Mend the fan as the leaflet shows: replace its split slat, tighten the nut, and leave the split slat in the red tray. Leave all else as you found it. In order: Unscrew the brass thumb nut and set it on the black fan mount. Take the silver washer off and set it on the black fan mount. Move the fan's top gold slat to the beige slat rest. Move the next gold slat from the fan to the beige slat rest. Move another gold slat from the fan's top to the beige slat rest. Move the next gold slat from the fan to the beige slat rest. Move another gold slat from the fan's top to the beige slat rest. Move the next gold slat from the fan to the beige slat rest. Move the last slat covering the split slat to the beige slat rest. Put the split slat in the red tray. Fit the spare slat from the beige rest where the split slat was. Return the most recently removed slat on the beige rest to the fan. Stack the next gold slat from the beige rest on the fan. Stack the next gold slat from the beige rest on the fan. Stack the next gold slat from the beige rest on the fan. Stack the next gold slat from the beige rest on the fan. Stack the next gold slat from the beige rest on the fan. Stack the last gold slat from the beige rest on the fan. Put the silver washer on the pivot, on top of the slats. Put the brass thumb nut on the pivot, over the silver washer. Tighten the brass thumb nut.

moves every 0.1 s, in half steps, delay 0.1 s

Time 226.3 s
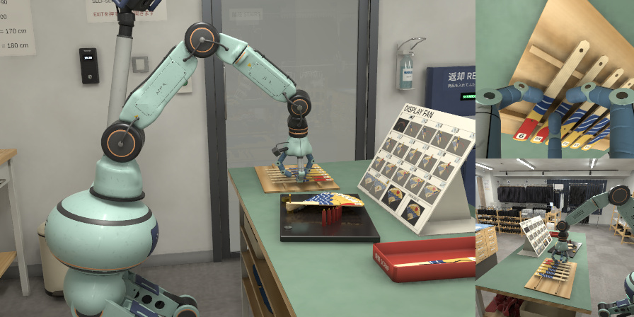C512 R545603639498598517489483598034t500475633i522512633m478513633e475491622

R500516500
R500510500
hold
Rm500499500
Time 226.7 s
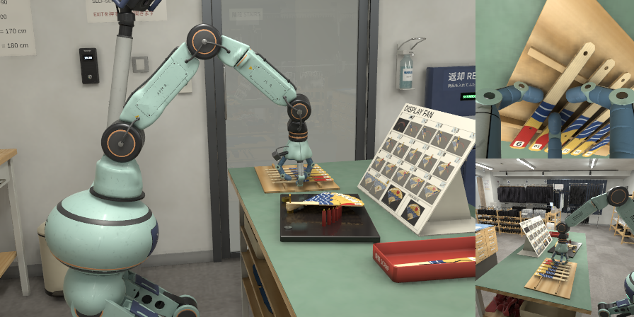C512 R545606639498598517489483598034t500475633i522512633m478513632e476492622

hold
Rt500505500i496498500m504498501
hold
Rt500505500i496498500m504498500
Rt500504500i496498500m504498500
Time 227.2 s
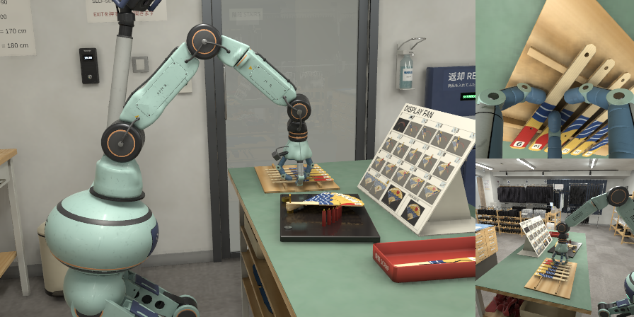C512 R545606639498598517489483598027t500479633i519511633m481511633e476492622

Rt500500499i498499499m502499499
Rt500501498i497498498m503498498
hold
Rt500503498i497497498m504497498
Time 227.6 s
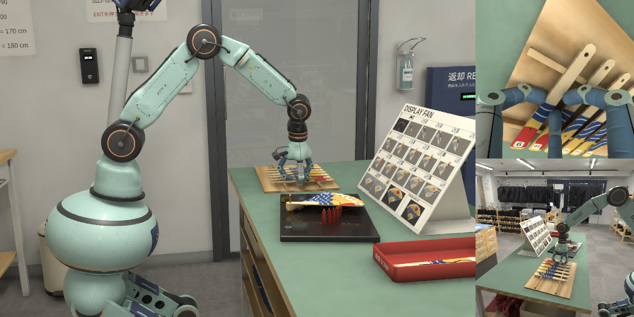C512 R545606639498598517489483598024t500479632i517511632m483511632e476492622

Rt500503499
hold
hold
R500488500
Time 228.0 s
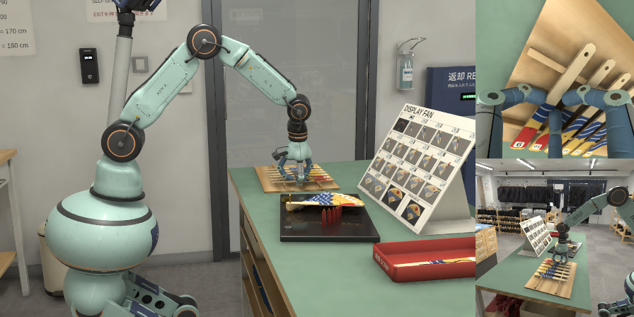C512 R545606639498598517489483598023t500479632i516510632m484510632e476492622

R499474498
R499452492
R501434478501502502500
R503432448501508502500
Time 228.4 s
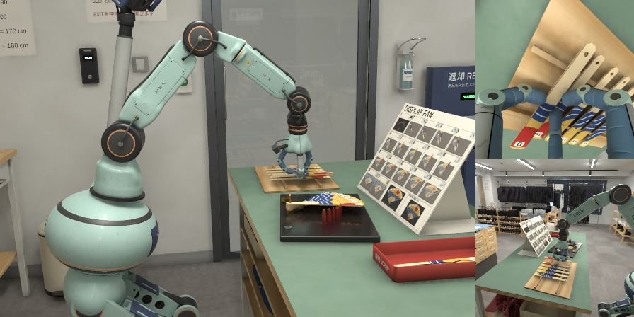C512 R545598638498598517489483598023t500479632i516510632m484510632e474490621

R506446420500512500500
R506462396500514500500
R507478387498514501500
R507488381498516501500
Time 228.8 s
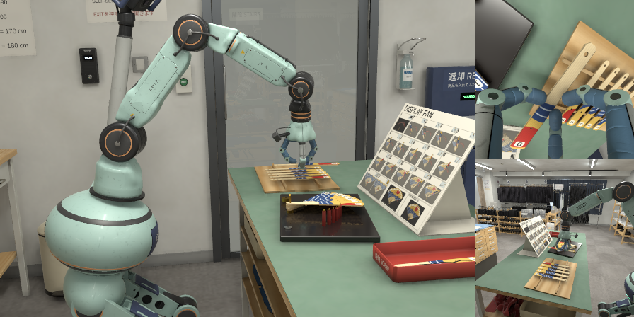C512 R546587619500598518498482598023t500479632i516510632m484510632e469486616

R506496377500516500500
R508500377500516500500
R508502377498516501500
R508502377498518501500
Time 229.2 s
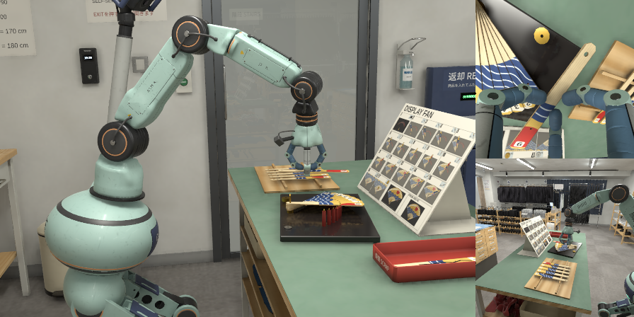C512 R548586593502598518510482598023t500479632i516510632m484510632e471488606

R506502379498518501500
R506506385497516499500
R505512401497512499500
R505522435500508500500
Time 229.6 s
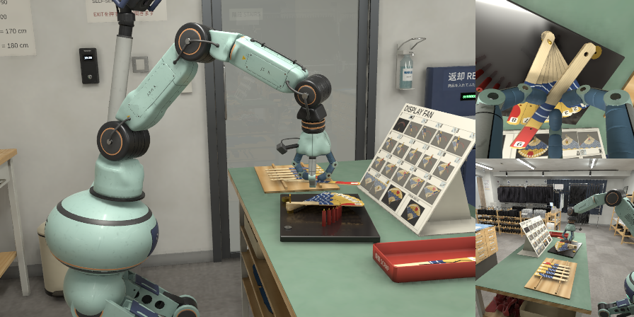C512 R550588564504598517523482596023t500479632i516510632m484510632e476495593

R502530470500504500500
R500522489
hold
hold
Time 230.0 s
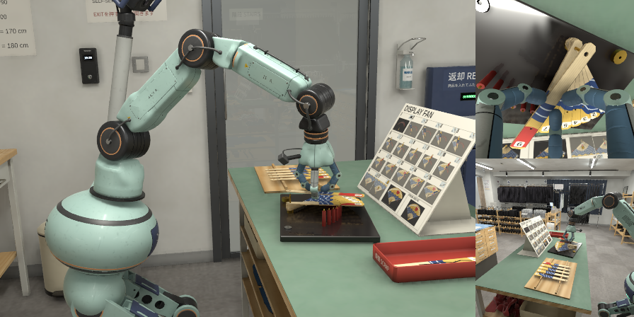C512 R550592560504598517525482595023t500479632i516510632m484510632e477497590

hold
R501504502498502501500
R501508502
R501508502
R500508500
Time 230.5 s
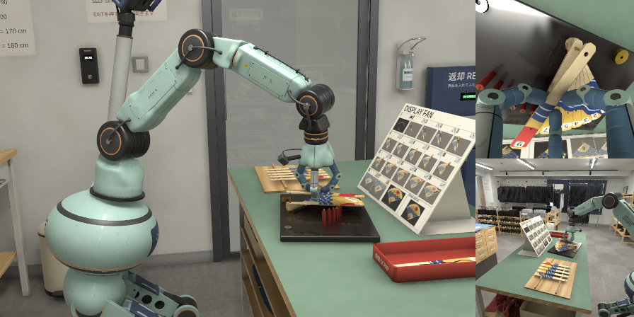C512 R550593560504599516525483595023t500479632i516510632m484510632e477498590

hold
hold
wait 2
R500502500
R500504500
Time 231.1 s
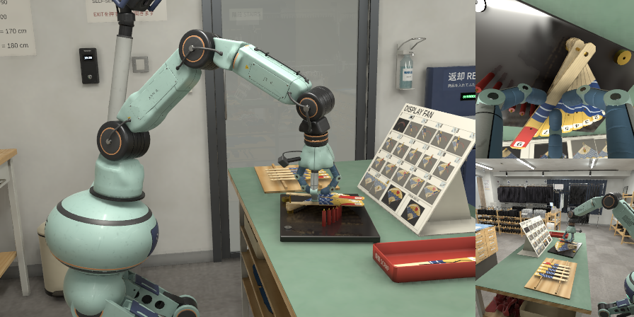C512 R550594560504599516526483595023t500479632i516510632m484510632e478498590

R501506502
R500506500
R499506498
R499506498
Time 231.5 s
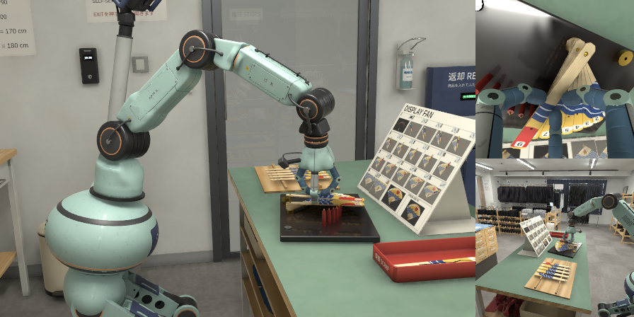C512 R550595560504599516526483595023t500479632i516510632m484510632e478498590

R500508500
R501510502
R500510500
R500510500
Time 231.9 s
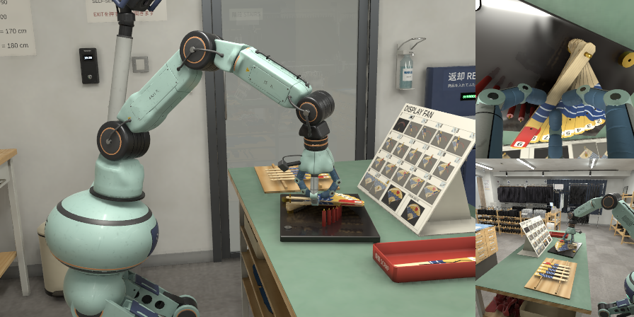C512 R550597560504599516526483595023t500479632i516510632m484510632e479499590

R500510500
R500510500
hold
R500502500
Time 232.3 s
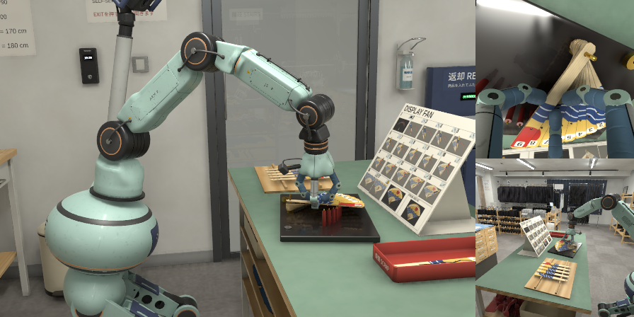C512 R550599560504599516526483595023t500479632i516510632m484510632e479499589

hold
hold
hold
hold
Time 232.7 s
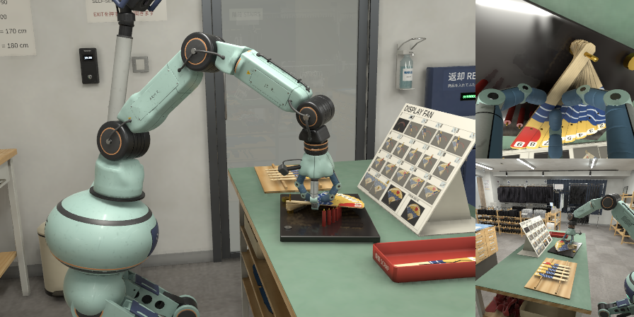C512 R550599560504599516526483595023t500479632i516510632m484510632e479500589

hold
Rt500501499i499499499m500498499
Rt500498500i503501500m497500500
Rt500496500i505502500m494502500
Rt500496500i506503501
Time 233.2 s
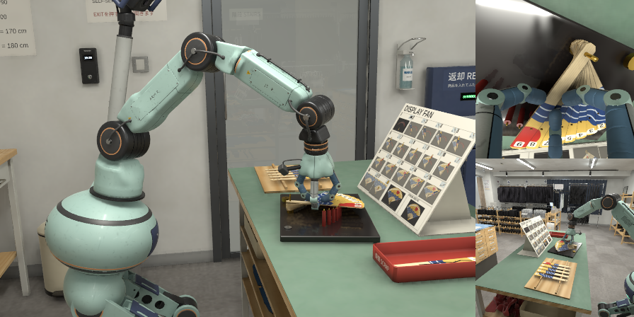C512 R550599560504599516526483595023t500479632i516510632m484510632e479500589

Ri504502501m495502501
Rm498501501
hold
hold
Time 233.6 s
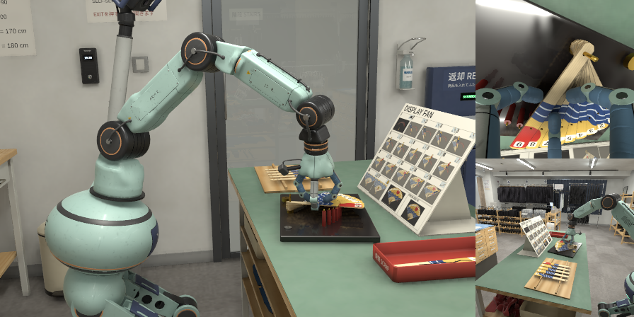C512 R550599560504599516526483595034t500475632i521513632m478512633e479500589

R500492500
R501480502
R499460515502498499500
R496444537502494499500
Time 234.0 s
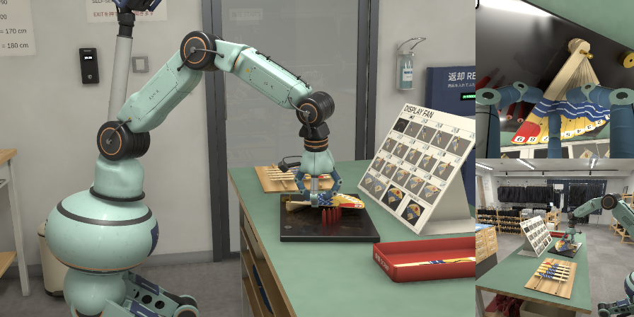C512 R550595561504598517525482595034t500475632i521513632m478512633e478498590

R495448572500490500500
R493466602500488500500
R493484619500484500500
R493494625500482500500
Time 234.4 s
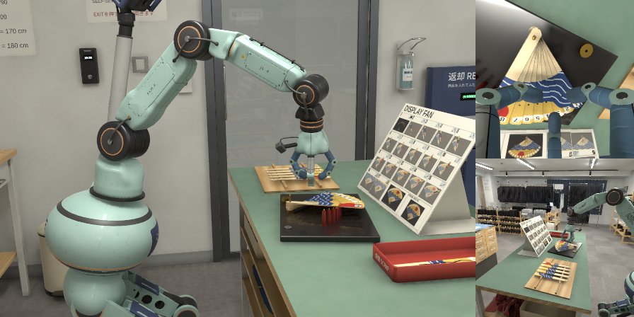C512 R549587578504598517518483597034t500475632i521513633m478512633e474492598

R493498625501484502500
R493500625501484502500
R492500628503484501500
R493500625502484499500
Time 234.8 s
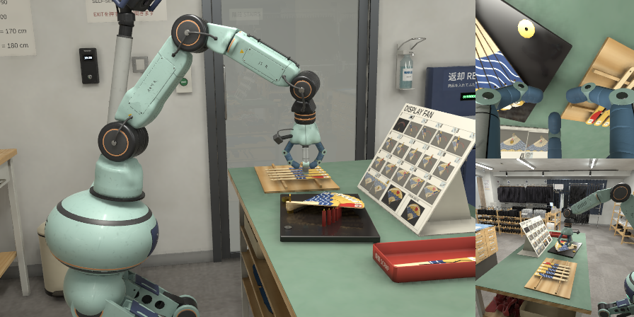C512 R547587606501599517505483598034t500475632i521513633m478512633e470487609

R493500625502482499500
R492502623503484501500
R494514615502486499500
R495528599502486499500
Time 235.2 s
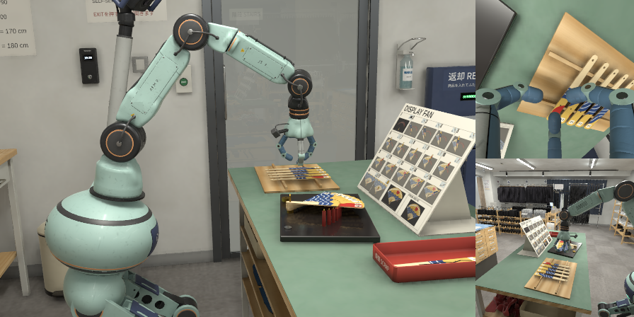C512 R545587633499599517493483598034t500475632i521513633m478512633e468485618

R495546572503490501500
R500558542500494500500
R500556519
R500546506
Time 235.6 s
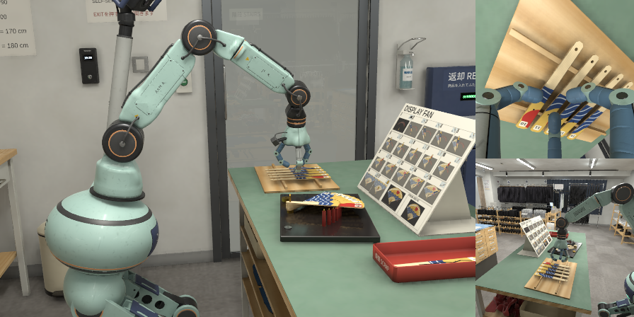C512 R545599647497599516486483598034t500475632i521513633m478512633e474490625

R499528503502500499500
hold
hold
hold
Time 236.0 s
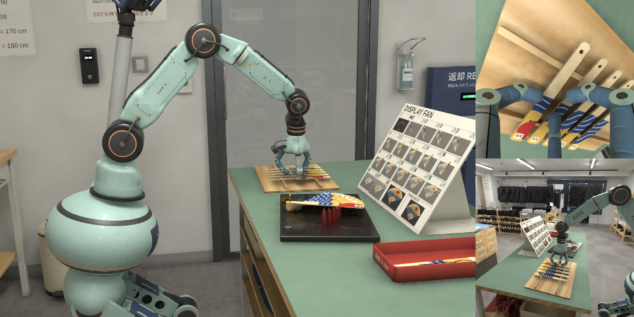C512 R544602648498598517486483598034t500475632i521513633m478512633e475491625

R500506500500502500500
R501512502500504500500
R501516502500504500500
R500516500
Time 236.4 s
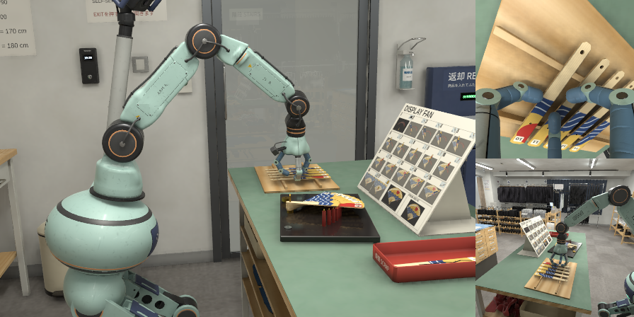C512 R544604648498598517488483598034t500475632i521513633m478512633e475492625

R500510500
hold
hold
Rt500506500i496497500m504498500
hold
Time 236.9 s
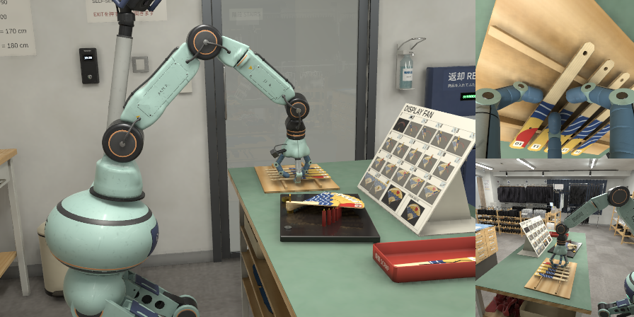C512 R545606648498598517489483598034t500475632i521513633m478512633e476492625

Ri496497500m504498500
Rt500501500i496498500m504498500
Rt500500499i498499498m502498498
Rt500501499i497498498m503498498
Rt500503499i497497498m503498498
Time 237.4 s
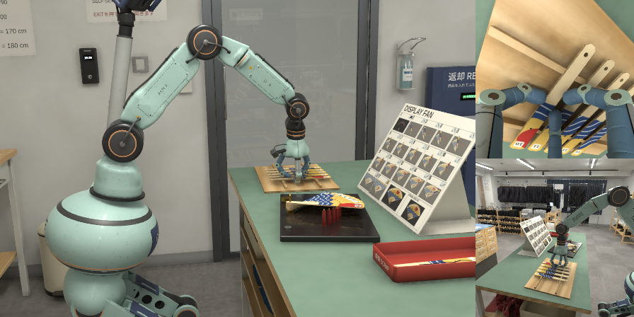C512 R544606648498598517489483598025t500479633i517510633m483510633e476492625

hold
hold
hold
R500488500
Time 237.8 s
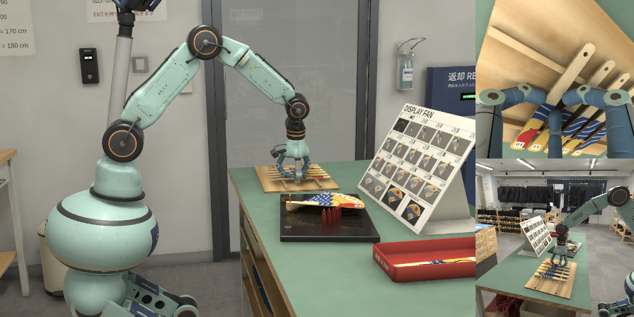C512 R544606648498598517489483598023t500479632i516510632m484510632e476492625

R499474498
R500448487500502500500
R501428472500504500500
R502430440500510500500
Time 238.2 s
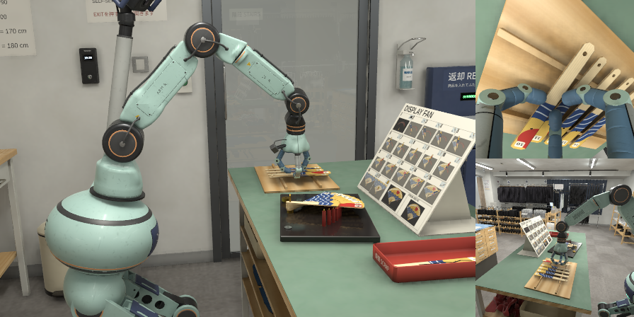C512 R544600647498598517489483598023t500479633i516510632m484510632e473490624

R505444405500516500500
R506466384501518502500
R506482373501520502500
R507494368498522501500
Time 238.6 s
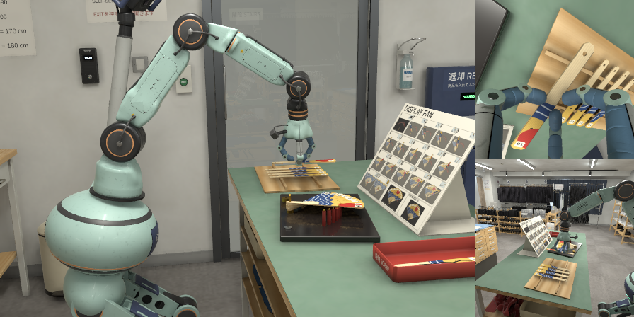C512 R546587625500598518501482598023t500479633i516510632m484510632e468485615

R507498364498522501500
R507500362498522501500
R506502365498522501500
R508502366497522499500
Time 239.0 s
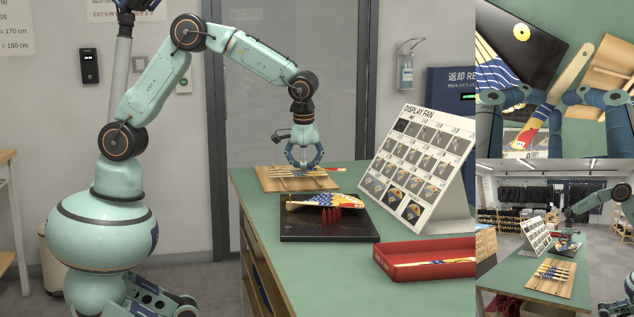C512 R547586599502598518516482597023t500479633i516510632m484510632e469486608

R507502364497524499500
R507504368498522501500
R506510384500518500500
R504524420500514500500
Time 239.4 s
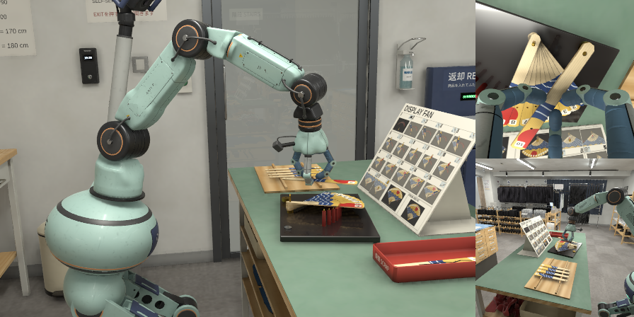C512 R548587569505598517532482593023t500479633i516510632m484510632e473492596

R503532459497508499500
R502522487
hold
hold
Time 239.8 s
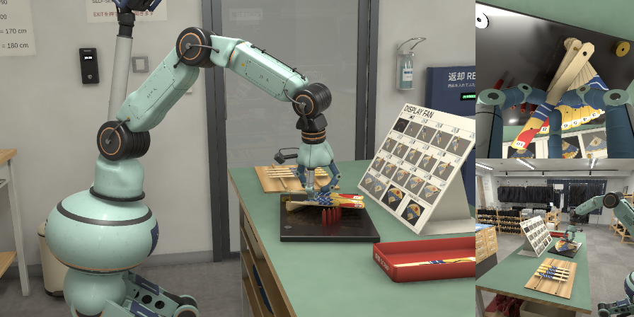C512 R549592558507598516538482591023t500479633i516510632m484510632e476496589

hold
R501502502500502500500
R501506502
R500508500
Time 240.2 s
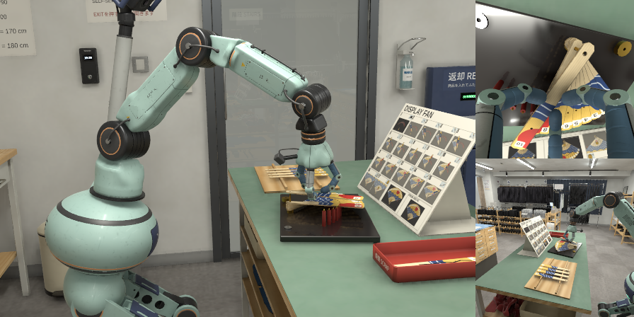C512 R549592558507598516539483590023t500479633i516510632m484510632e476496590

R500506500
R500504500
hold
hold
